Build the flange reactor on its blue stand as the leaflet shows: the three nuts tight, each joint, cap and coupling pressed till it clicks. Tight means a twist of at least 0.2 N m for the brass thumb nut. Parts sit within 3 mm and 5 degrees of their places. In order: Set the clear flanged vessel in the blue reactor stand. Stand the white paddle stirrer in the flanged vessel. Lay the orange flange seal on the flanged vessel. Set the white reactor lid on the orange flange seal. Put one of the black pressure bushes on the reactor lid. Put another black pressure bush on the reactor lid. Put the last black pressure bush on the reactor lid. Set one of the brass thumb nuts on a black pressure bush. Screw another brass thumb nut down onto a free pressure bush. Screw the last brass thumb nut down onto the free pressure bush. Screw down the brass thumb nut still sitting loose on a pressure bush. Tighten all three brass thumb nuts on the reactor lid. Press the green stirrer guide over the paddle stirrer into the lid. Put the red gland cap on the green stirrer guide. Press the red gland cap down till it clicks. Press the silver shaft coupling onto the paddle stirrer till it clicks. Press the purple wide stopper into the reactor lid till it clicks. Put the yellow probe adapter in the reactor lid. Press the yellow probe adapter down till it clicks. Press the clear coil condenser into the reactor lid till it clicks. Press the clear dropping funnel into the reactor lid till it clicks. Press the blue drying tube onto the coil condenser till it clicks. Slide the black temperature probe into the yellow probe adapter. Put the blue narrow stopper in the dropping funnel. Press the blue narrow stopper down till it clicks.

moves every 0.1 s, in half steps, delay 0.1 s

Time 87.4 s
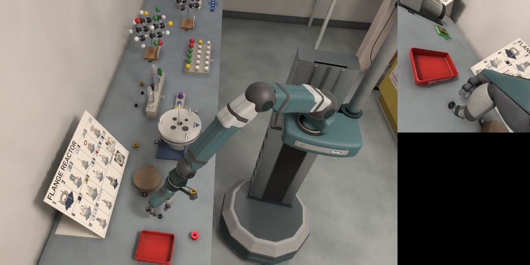C549 R479781396501600500409500459028t515525624i521568626m504568625e559665436

hold
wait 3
R497512502
R494528502
R494540502
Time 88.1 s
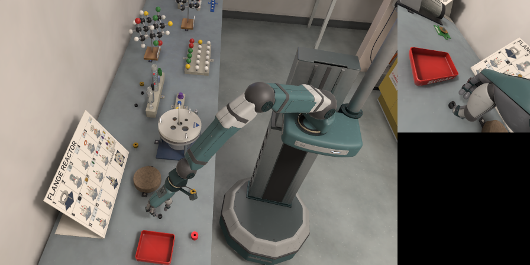C549 R478784396500600500409500459028t515525624i521568626m504568625e558667436

R496544501
R498540501
R498530501500500503500
R500516500
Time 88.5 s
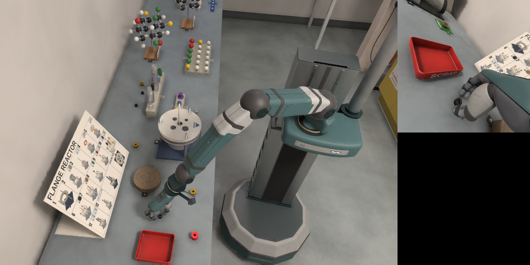C549 R477792396500600500409500459028t515525624i521568626m504568625e556673435

hold
Ri500501500
hold
Rt501505500i500495500m500495500
Rt500504500
Ri500494500
